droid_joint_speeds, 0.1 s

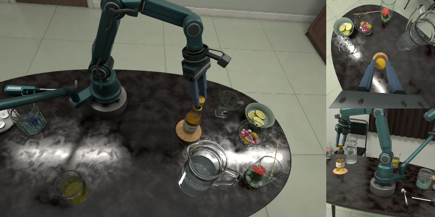R joints -39 10 92 -13 61 -140, 306 138 197, 35 3 -94, 6 -100 -1, 29. Camera 471 -282 724, -34 47 -81, 73 68 9

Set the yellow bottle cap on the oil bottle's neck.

[0.01, -0.01, 0.01, 0.00, 0.00, -0.01, 0.99]
